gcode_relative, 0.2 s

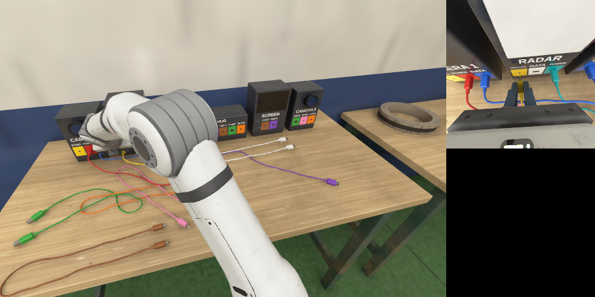R 673 366 58, 64 3 -77, 4 -100 -1, 12. Base. Head -12 38. Camera 8 133 530, 77 -16 -61, -20 -98 0

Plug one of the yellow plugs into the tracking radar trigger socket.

G91 G1 X3.9 Y0.2 Z0.9 A-0.2 B0.8 C0.0 S0.0
